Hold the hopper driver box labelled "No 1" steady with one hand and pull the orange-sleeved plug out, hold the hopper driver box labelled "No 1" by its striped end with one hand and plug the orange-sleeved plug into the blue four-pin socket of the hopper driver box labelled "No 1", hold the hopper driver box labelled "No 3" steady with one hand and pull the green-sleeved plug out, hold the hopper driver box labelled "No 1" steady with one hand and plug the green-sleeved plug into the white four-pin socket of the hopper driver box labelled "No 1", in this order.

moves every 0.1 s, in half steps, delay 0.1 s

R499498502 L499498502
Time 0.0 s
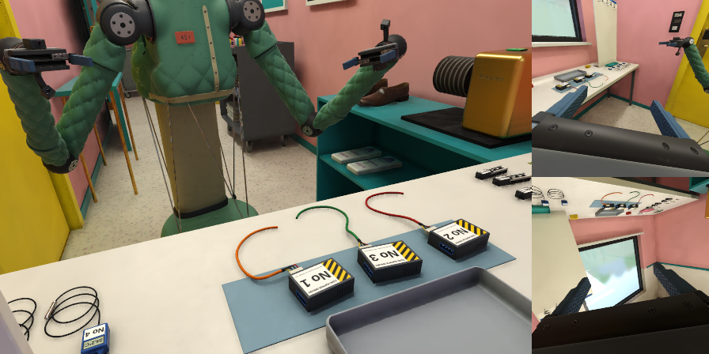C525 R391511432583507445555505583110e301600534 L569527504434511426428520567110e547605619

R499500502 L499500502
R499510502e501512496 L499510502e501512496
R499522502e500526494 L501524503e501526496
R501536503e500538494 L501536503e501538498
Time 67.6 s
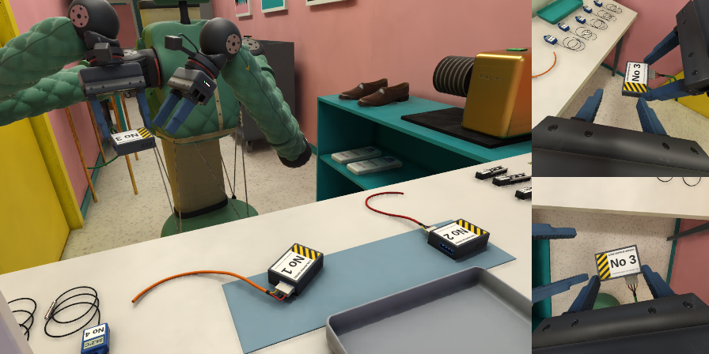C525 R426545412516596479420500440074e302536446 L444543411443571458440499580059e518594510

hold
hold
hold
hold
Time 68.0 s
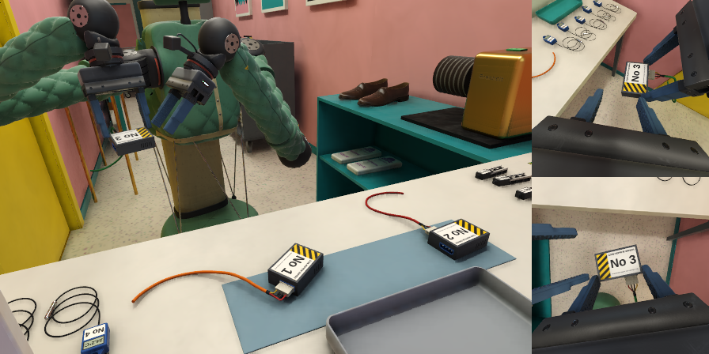C525 R425545412516597479420500440074e302536446 L443543411443571458440499580059e517594510

hold
L501496503
hold
hold
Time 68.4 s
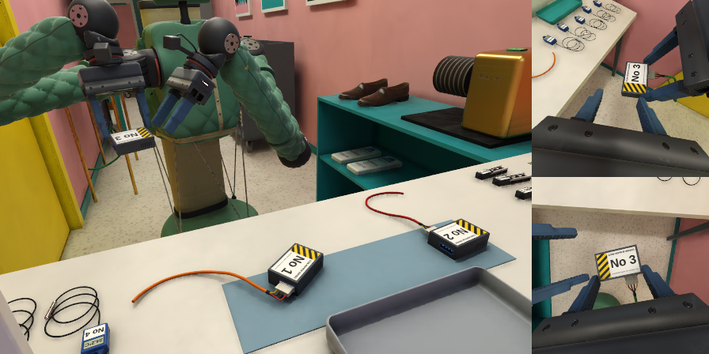C525 R425545412516597479420500440074e302536446 L443543411443571458440499580059e517594510

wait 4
R494496506 L494496506500498500500
R484496509500498500500 L486496510
R472496513500496500500 L473496516498496499500
R464496517500496500500 L465496519498496499500
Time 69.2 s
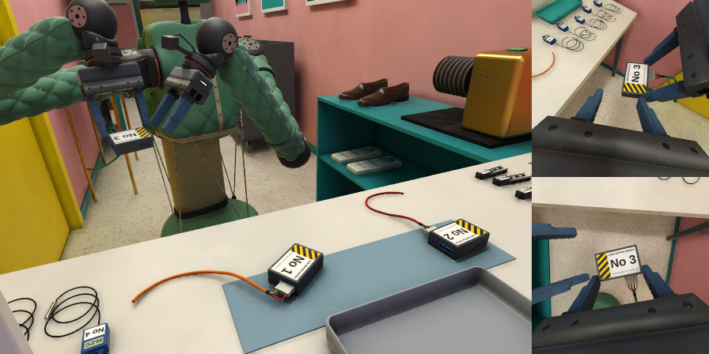C525 R424545413516597479420500439074e300536447 L442543412444571457439499579059e516594510

R469496515500496500500 L469496516498496499500
R481496510 L481496512
R502498501500500500500 L504498501500500500500
hold
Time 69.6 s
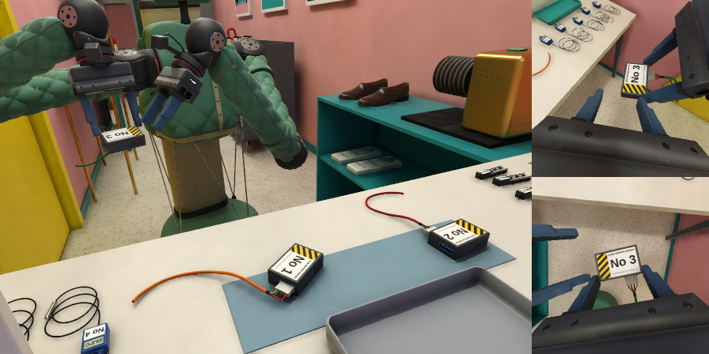C525 R419544415516597479422500437074e296536450 L436543414445571455437500578058e514595510

hold
R501496503
L501496503
hold
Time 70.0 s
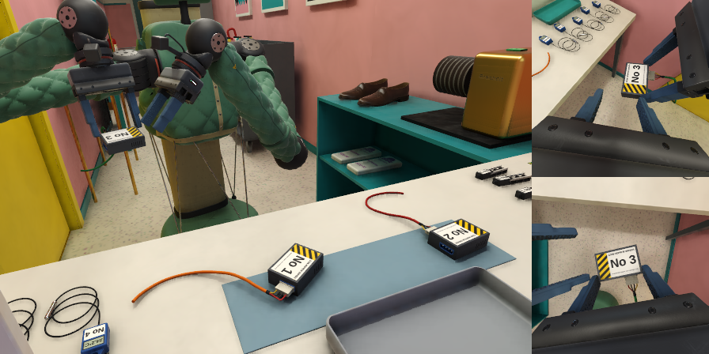C525 R419545415516596480422500438074e295536450 L437543414445571455437500578059e514595510

hold
hold
hold
hold
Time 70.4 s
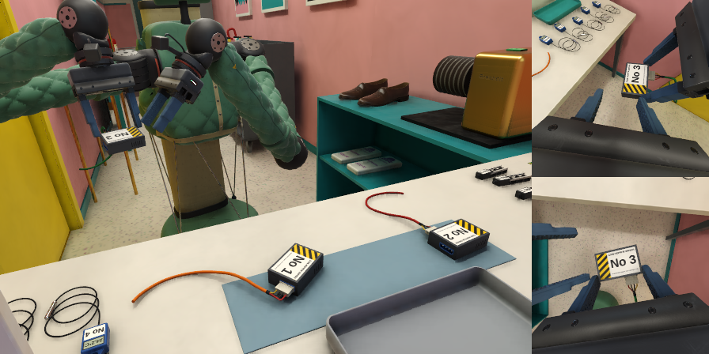C525 R419545415516596480422500438074e295536450 L437543414445571455437500578059e514595510

hold
hold
hold
R506496500 L511498504500502500500
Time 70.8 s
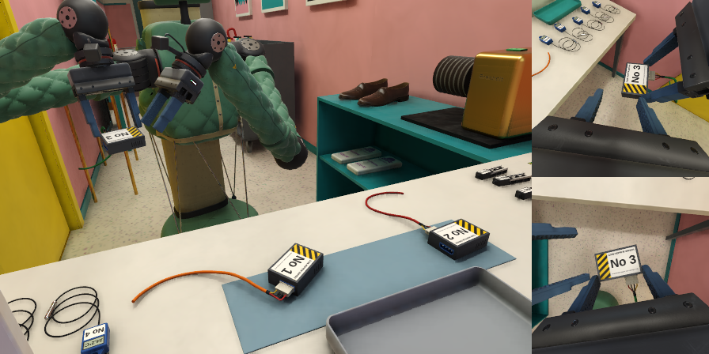C525 R419545415516596480422500438074e295536450 L437543414445571455437500578059e514595510

R512498496 L523498506
R527500490498500499500 L542502507
R539502486 L558504504
R552504480496500499500 L569504497
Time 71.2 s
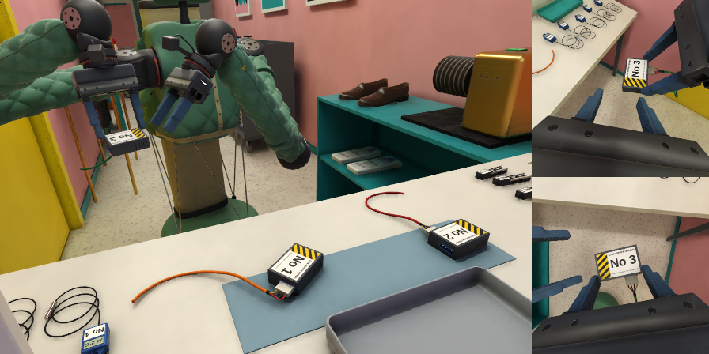C525 R423545413517596479422500438074e298536448 L443544414445571456438500578059e517596511

R560506475 L576504489
R570508470497500497500 L577500481
R575508468495502496500 L579498475
R578508466495502496500 L577496475
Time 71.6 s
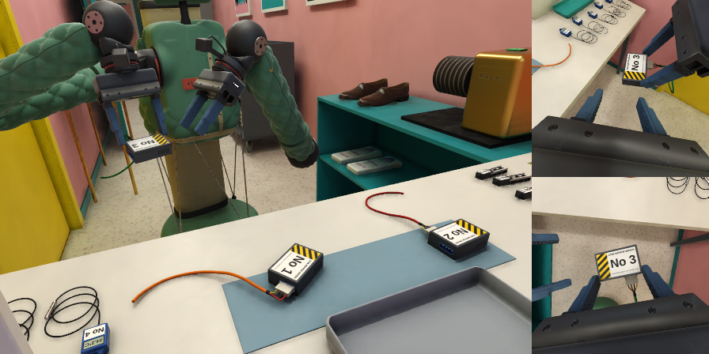C525 R437548406518596477422500438074e310539442 L460545411444571456438500578059e524596514

R577508468495500496500 L579496475e535480504
R577508468495500496500 L580500473500502500500e536480506
R577508468494500498500 L580504473
R578508466494500498500 L580510471
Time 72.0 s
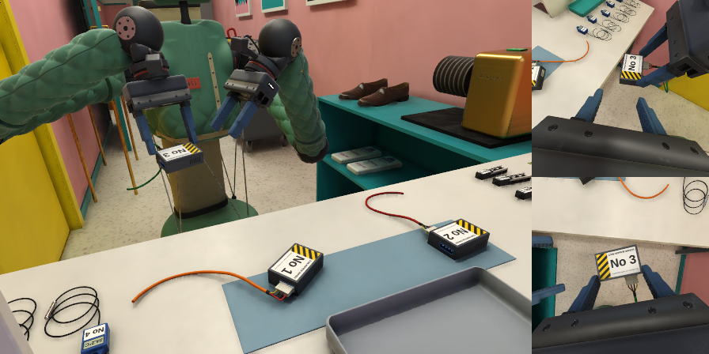C525 R454551398520595475421500438074e325542435 L477546404444571457439500579059e532593516

R578508466495500496500 L578512473
R575508468495500496500 L577514475
R576508466495500496500 L582514474
R578508466495502496500 L582514474
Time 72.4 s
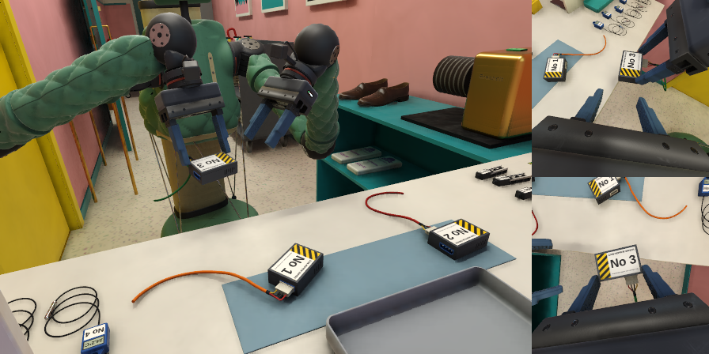C525 R471554390522593472421500438074e341543430 L495549398444571457439500579059e538590517

R578508466495502496500 L580514473
R578508466495500496500 L578514473
R578508466495500496500 L580514473498500499500
R578508466495500496500 L580516473
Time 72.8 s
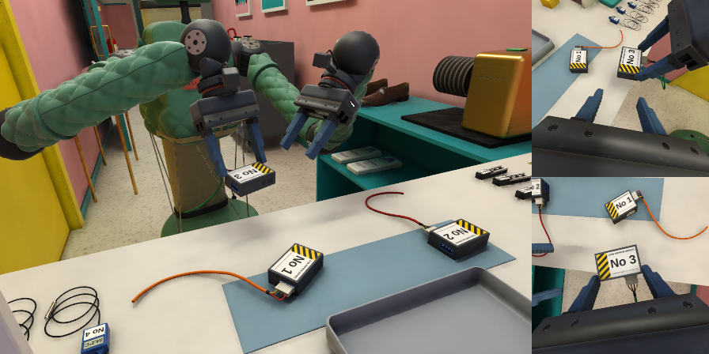C525 R488556382524592470421500439074e356544428 L512553391444571457439500579059e543586518

R578508466495500496500 L580516473500502500500
R575508468494500498500 L580514473
R578508466495500496500 L582514474
R580508467495502496500 L582520474
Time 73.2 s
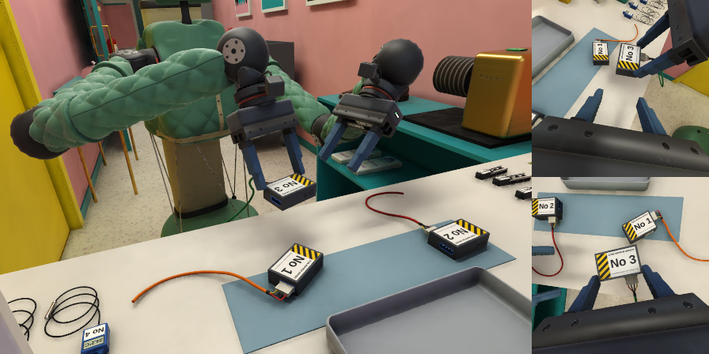C525 R505559374525591467421500439074e372543427 L530557385443570458440499580059e547580518

R578510466495502496500 L580522473
R575518468495500496500 L577528475
R571524468495500496500 L573528475
R563528472495500496500 L563530478
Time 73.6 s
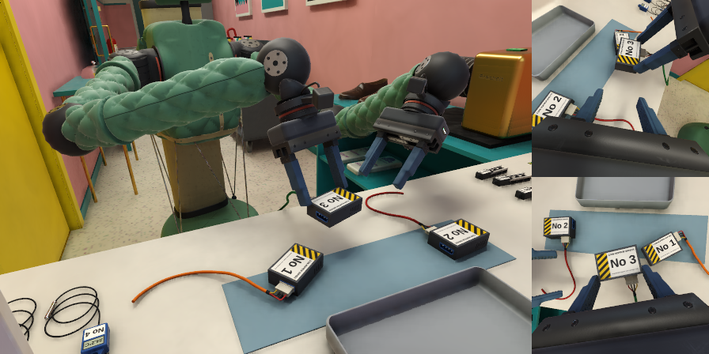C525 R522564366527589465420500439074e389543427 L547564378443570458440499580059e550572516

R555530477494500498500 L554526481
R542532483 L543520488
R527530489 L529512491499500497500
R515526495499500497500 L516506497
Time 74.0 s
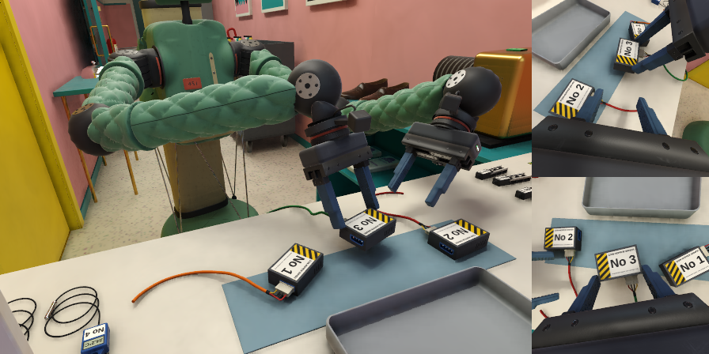C525 R533571361528588463420500439074e401544430 L558569374443570458440500580059e550565513

R504522499e524528509 L504500501
R500516500 L501496503500500500500
R499510502
R499506502
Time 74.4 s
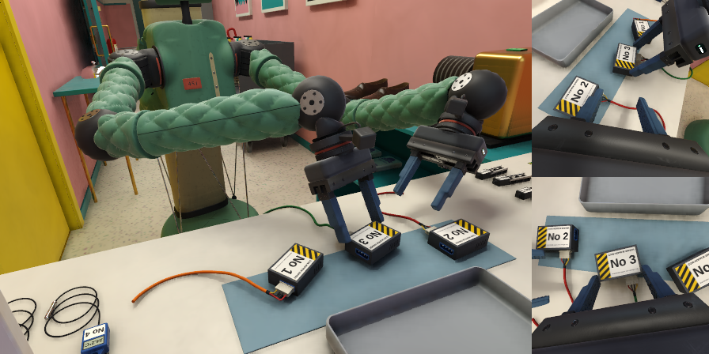C525 R534576361529588462420500439074e403548431 L560570373443571458441500580059e550563513

R499504502 L501496504
hold
hold
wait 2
R499496502500500500513
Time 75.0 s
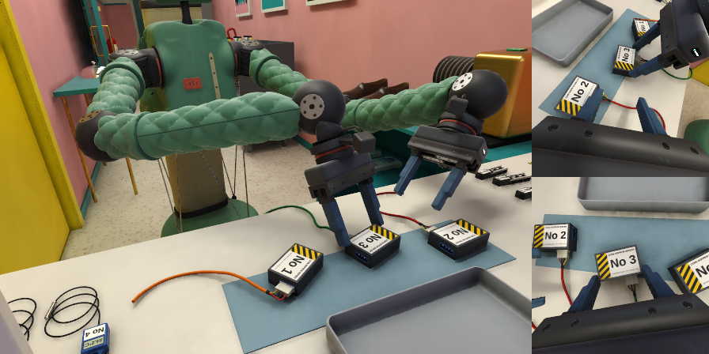C525 R534578361529588462420500439074e403548431 L560570373443571458441500580059e550563513

hold
hold
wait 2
R499496504
R498494506
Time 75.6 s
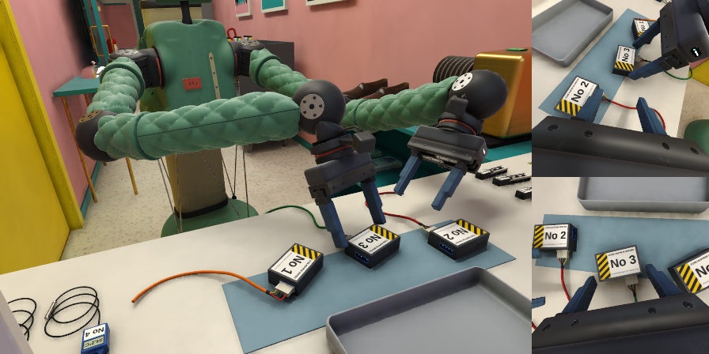C525 R534578361529588462420500439087e403548431 L560570373443571458441500580059e550563513

R494490511
R491486514
R488486515501500503500 L497496503
R487488512507500505500 L496496501
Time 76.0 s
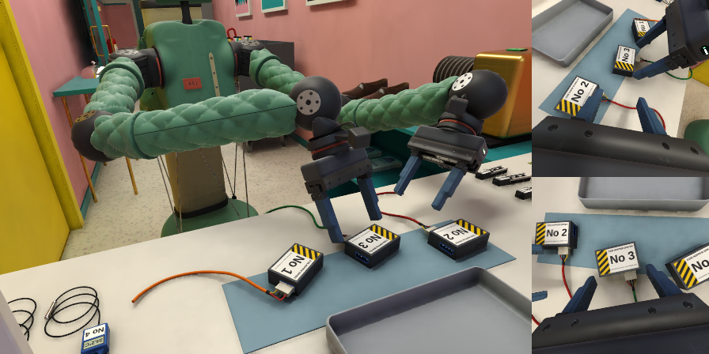C525 R533576362529588462420500440087e401548430 L560570373443571458441500580059e550563513

R483490507514500509500 L487498493
R480494501518500515460 L477500487
R480494501520500516460 L464504476
R484496503519502513460 L454506469
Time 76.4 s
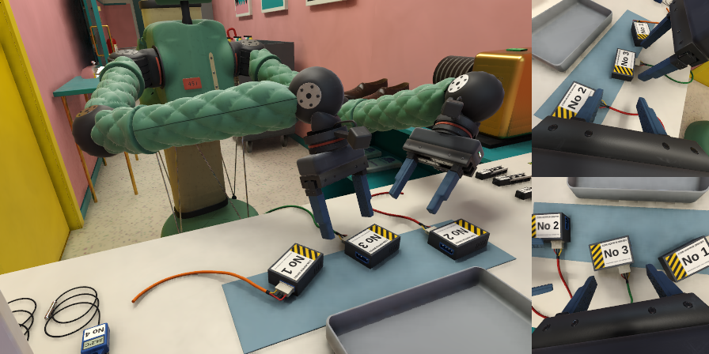C525 R529575363521594472420500439087e402545430 L556571371443571458441500580059e548562511

R489496500512500508500 L449506469
R495496502504500506462 L454506473
L466502482
L480498491
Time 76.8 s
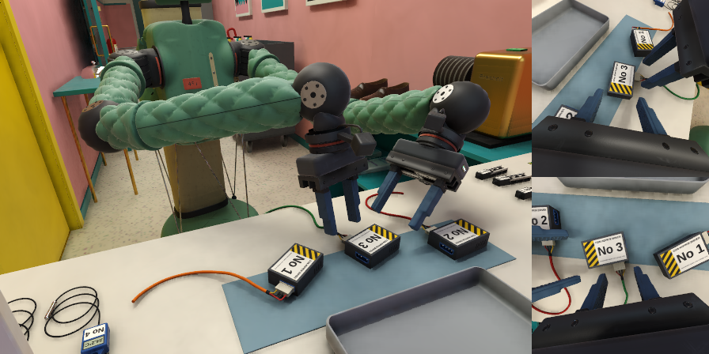C525 R527575363515597479420500440045e406543431 L546573363443571458441500580059e541559506

L490496499
R501496503 L497496503
hold
hold
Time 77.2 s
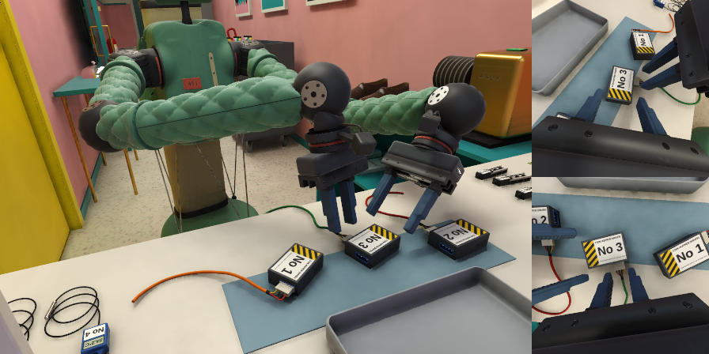C525 R527575363515597479420500440028e406543431 L545573362443571458441500580059e540558505

R499496502
hold
L499496504
hold
hold
